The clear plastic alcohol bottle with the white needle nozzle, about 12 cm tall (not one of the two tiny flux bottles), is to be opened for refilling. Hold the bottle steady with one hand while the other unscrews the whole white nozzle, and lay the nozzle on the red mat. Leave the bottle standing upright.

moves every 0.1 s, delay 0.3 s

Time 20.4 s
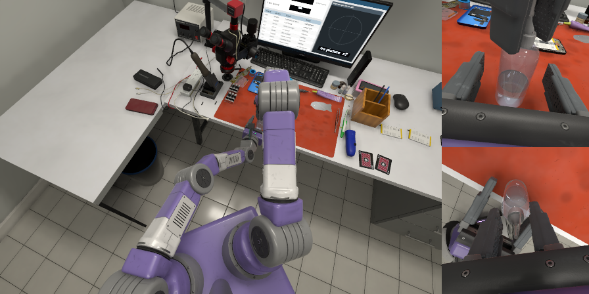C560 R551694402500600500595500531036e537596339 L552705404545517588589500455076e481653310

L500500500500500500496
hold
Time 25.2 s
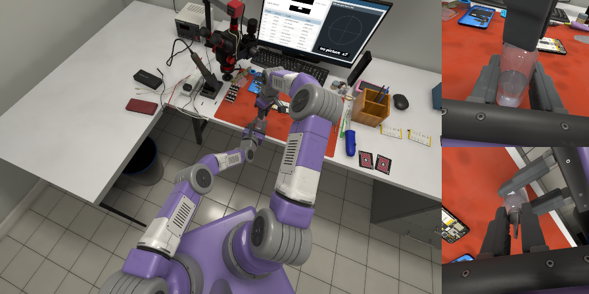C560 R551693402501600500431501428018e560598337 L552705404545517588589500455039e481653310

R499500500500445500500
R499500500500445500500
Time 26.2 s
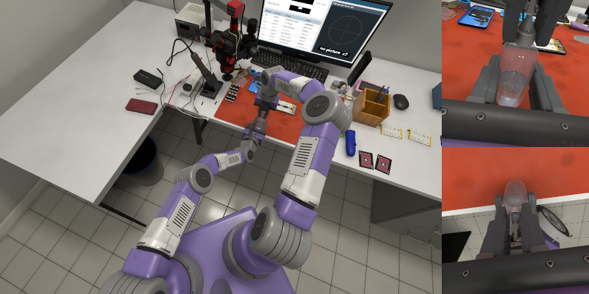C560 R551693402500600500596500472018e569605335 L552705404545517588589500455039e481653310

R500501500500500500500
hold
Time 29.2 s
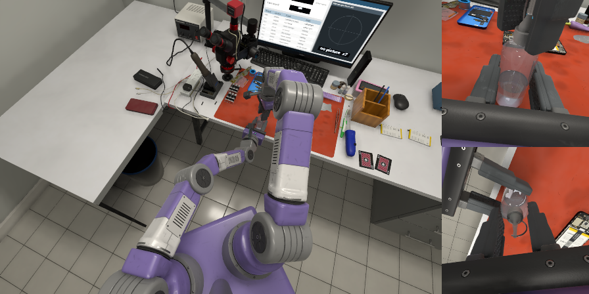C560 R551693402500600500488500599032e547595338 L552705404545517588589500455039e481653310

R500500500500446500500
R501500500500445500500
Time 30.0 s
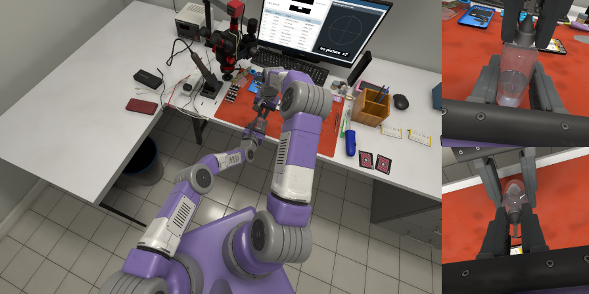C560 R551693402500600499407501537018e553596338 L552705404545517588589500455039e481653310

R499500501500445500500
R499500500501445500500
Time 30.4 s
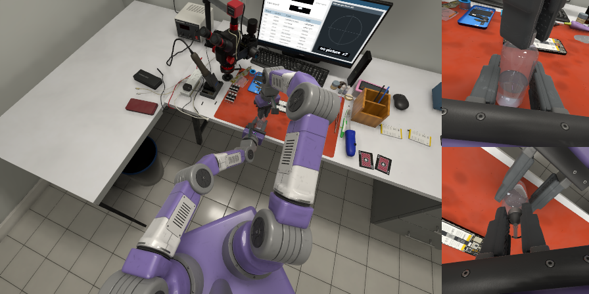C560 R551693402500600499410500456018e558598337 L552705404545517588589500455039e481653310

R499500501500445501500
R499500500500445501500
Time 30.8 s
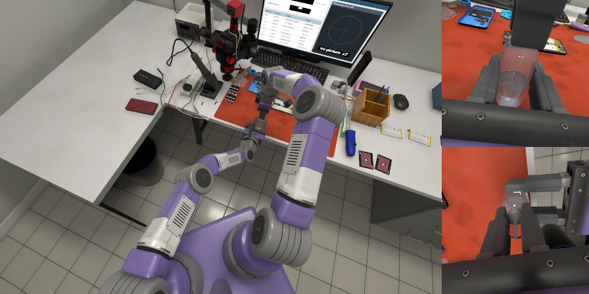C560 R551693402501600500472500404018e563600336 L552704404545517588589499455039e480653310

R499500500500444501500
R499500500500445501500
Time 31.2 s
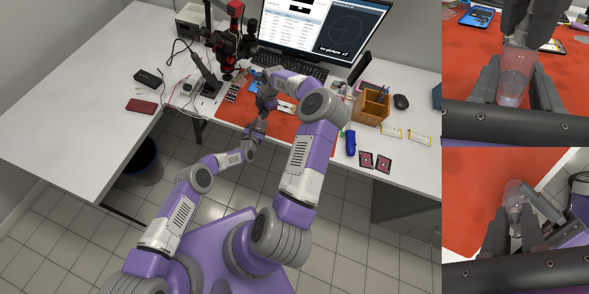C560 R551693402501600500553500415018e566602336 L552704404545517588589499455039e481653310

R500497499500468500500
R500494499
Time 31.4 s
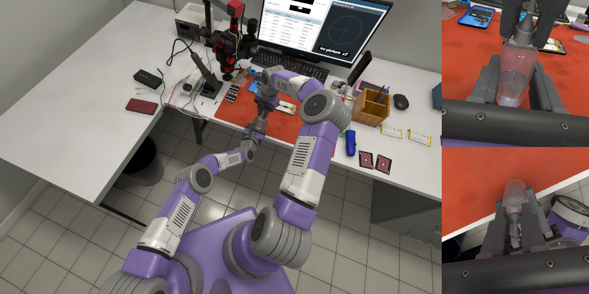C560 R551693402500600500583500443018e568603336 L552704404545517588589500455039e480653310

R500495500
hold
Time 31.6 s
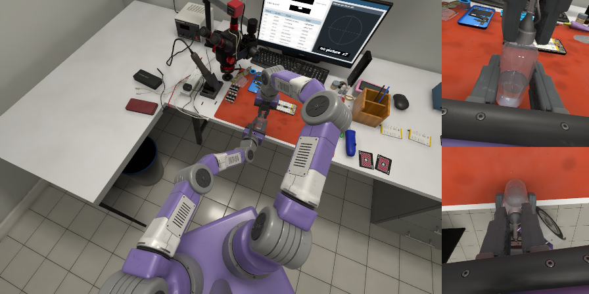C560 R551693402500600500598500479018e569605335 L552704404545517588589500455039e481653310

R500500500500500500500
hold
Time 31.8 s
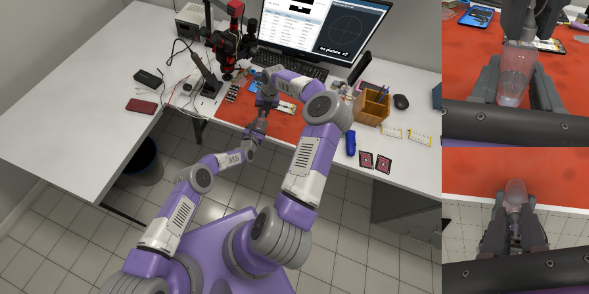C560 R551691402500600500599500489018e570604335 L552704404545517588589500455039e480653310

hold
R500492501500502500500 L500500500500500500540
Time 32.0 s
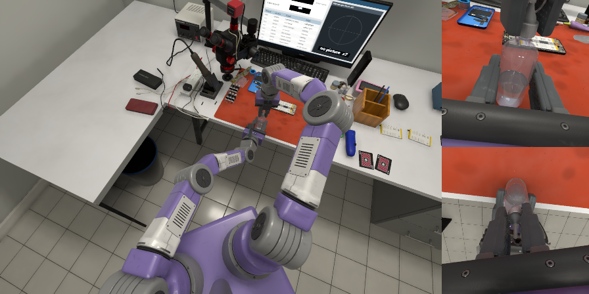C560 R551691402500600500599500489018e570604335 L552704404545517588589500454039e481653310

R499485501500506500500 L500500500500500500540
R496484504500515500500 L500500500500500500540
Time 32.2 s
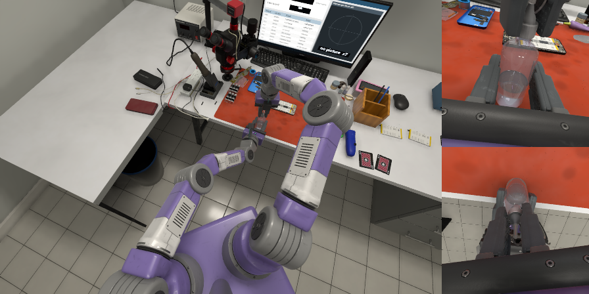C560 R550691402500600500599500489018e570604335 L552704404545517588589500454039e481652310

R492488508500524500500 L500500500500500500540
R489494512500529500500e489505507 L500500501500500500535
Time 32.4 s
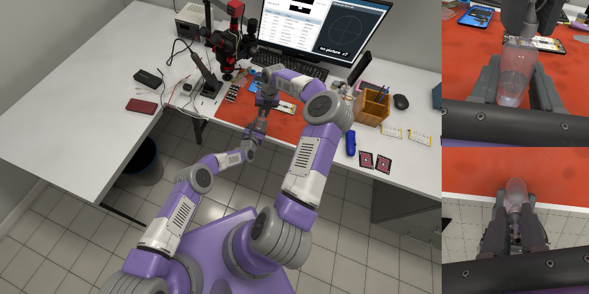C560 R551690402500600500599500488018e569603335 L552704404545517588589500454039e480652310

R487499513500530500500
R486502514501530500500 L500500500
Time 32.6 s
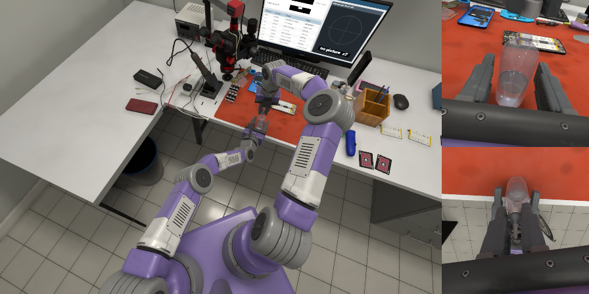C560 R550686403500600500598500478018e568602335 L552704404545517588589500454060e480652310

R486502514501529500500 L499500498
R486503514501529500500 L496498492
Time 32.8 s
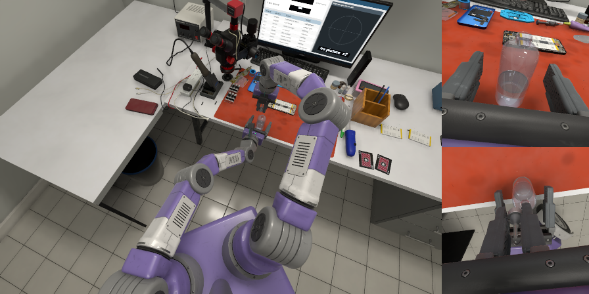C560 R548684405500600500590500457018e566602336 L552705404545517588589500455079e481653310

R487505514501530501500 L492497484
R487508513501530501500 L487495473
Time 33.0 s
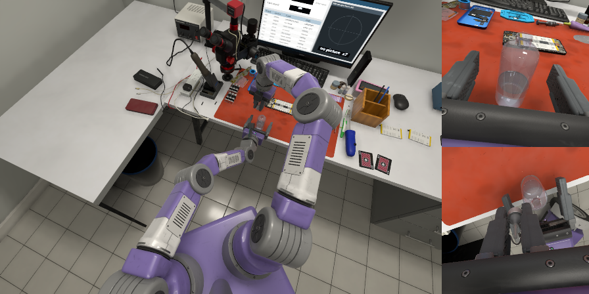C560 R544685408500600501578500438018e562604338 L552705404545517588589500454094e481653310

R489511511500530500500 L482493464
R490514509500530500500 L479490459e470471509
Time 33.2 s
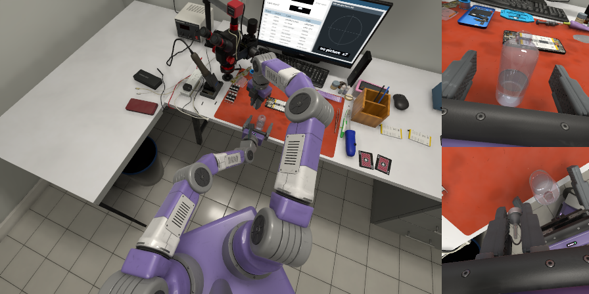C560 R542686411500600501563501422018e558606340 L551704403545517588589500455094e479651311

R493518508501527501500 L479488458
R496529505501517501500 L480486461
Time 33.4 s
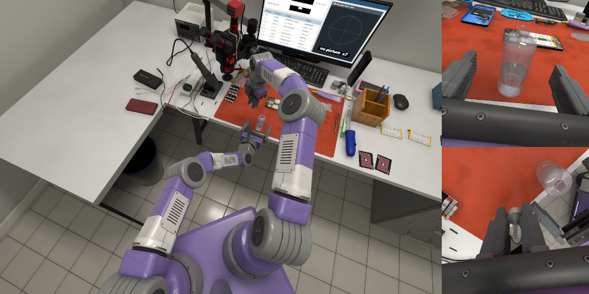C560 R539687414500600502544502410018e555609342 L549703397545517588589500455094e473646313

R497540504 L482486466
R498544502 L486488475
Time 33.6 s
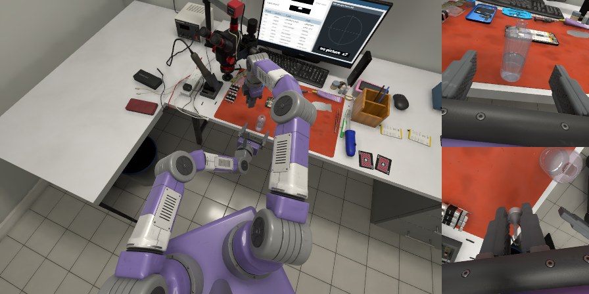C560 R537690416500600501522501402018e551613344 L544701388545517588589500454094e467640316

R500540501 L490492483
R501530500 L496496491
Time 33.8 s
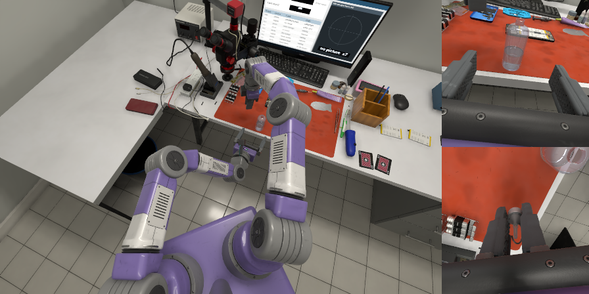C560 R536696418500600502508502400018e549617346 L539698379545517588589500455094e461635317

R500520500 L499498497
R500512500
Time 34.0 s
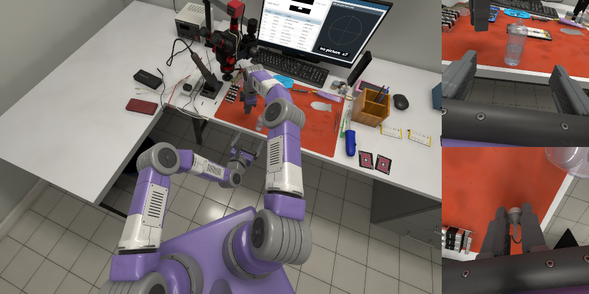C560 R535706418500600502507502400018e548624347 L536696373545518588589500455094e457632317

R500508500
R500504500
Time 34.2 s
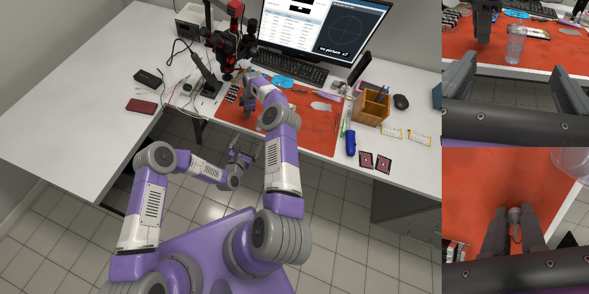C560 R535713418500600502507502400018e547629347 L534695371545517588589500455094e455631317

hold
hold
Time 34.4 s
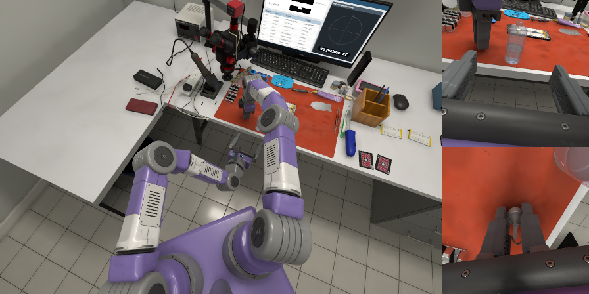C560 R535716418500600502507502400018e546631347 L534694371545517588589500455094e455631317

R500501500500500500528
hold
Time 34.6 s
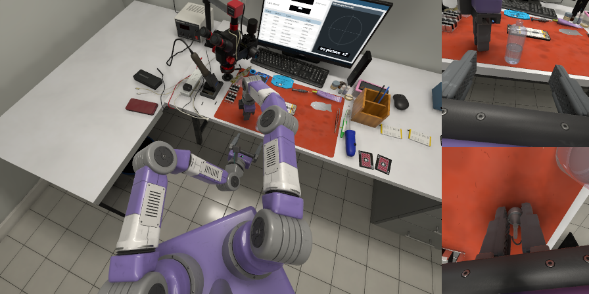C560 R535717418500600502507502400018e546632347 L534694371545517588589500455094e455631317

hold
hold
hold
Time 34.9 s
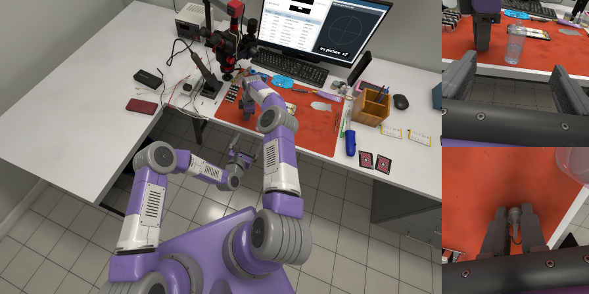C560 R535717418500600502507502400018e546632347 L534694371545517588589500455094e455631317

hold
R500494500500500500504
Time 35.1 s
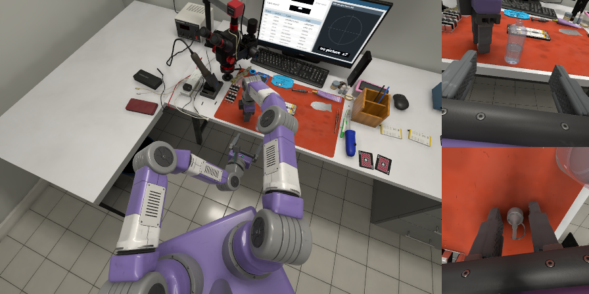C560 R535717418500600502507502400042e546632347 L534694371545517588589500455094e455631317

R500485500
R500474500500500500504
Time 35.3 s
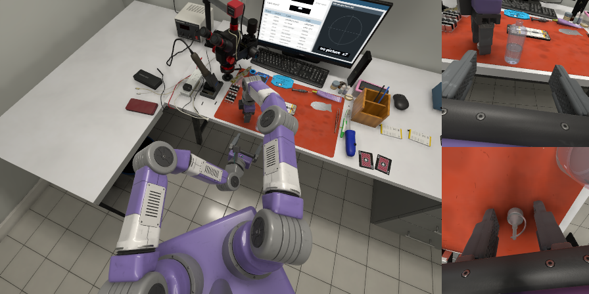C560 R535717418500600502507502400046e546632347 L534694371545517588589500455094e455631317

R499463500
R500456500499500500504
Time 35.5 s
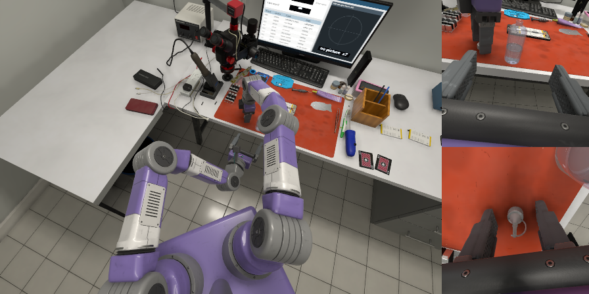C560 R535715418500600502507502400050e546631347 L534694371545517588589500455094e455631317

R502454498
R508459492499500500504
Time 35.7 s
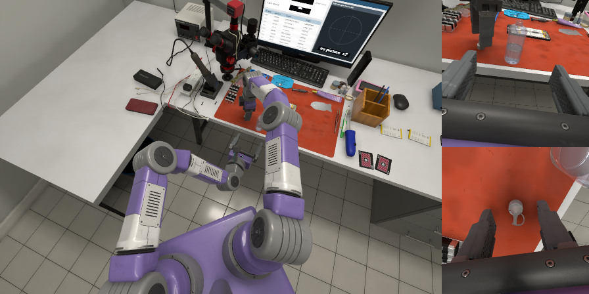C560 R535709418500600502507502400054e547627347 L534694371545517588589500455094e455631317

R517466482e525465488
R526478475499501500504
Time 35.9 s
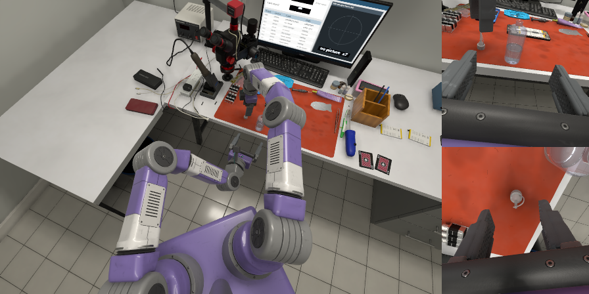C560 R535699418500600502507502400058e548621346 L534694371545517588589500455094e455631317

R529490472
R525498474499500500504
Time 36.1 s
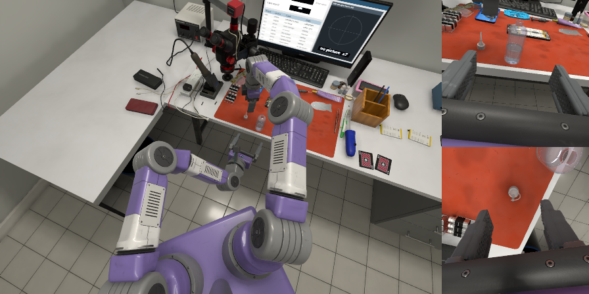C560 R538690415500600501507501400062e550613344 L535694371545517588589500454094e456631317

R519500480
R512500488
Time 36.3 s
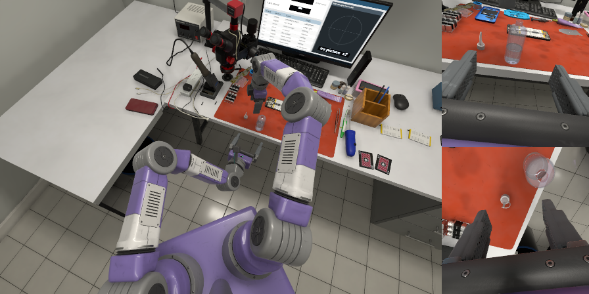C560 R543686410500600501506501400066e557606341 L534694371545517588589500454094e455631317

R506500495
hold
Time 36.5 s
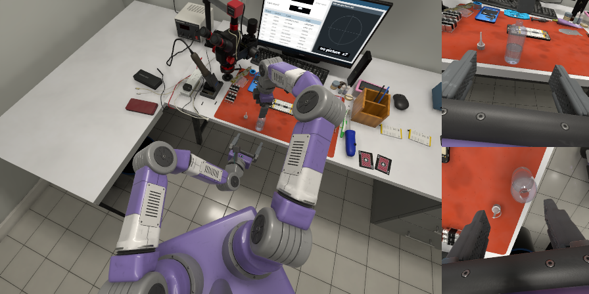C560 R548686404500600501507501400070e562600336 L534694371545517588589500454094e455631317

hold
R499507500500500500496
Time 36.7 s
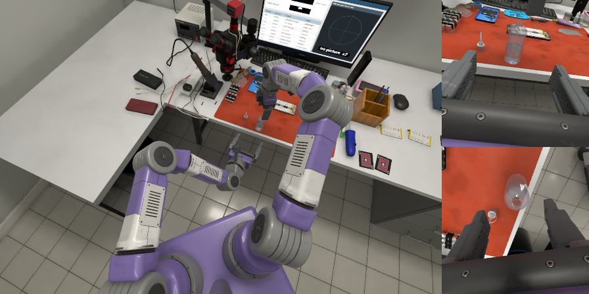C560 R551686402500600501507501400070e565598334 L534694371545517588589500454094e455631317

R499515500
R500522500
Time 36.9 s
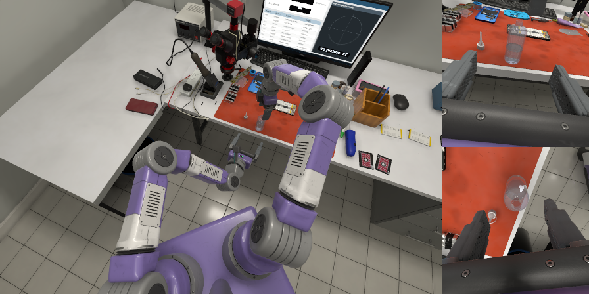C560 R551686402500600500507500400070e565598334 L534694371545517588589500454094e455631317

R500525500
R500525500
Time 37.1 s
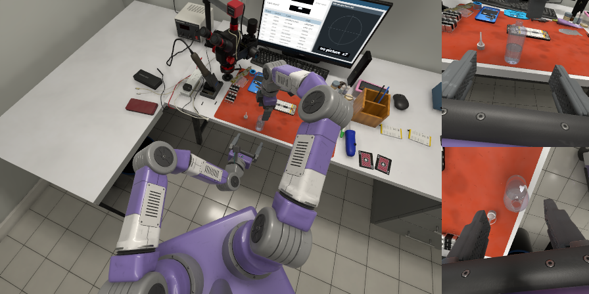C560 R551688402500600500507500400070e565598335 L534694371545517588589500454094e455631317

R500521500500500500496
R501516500
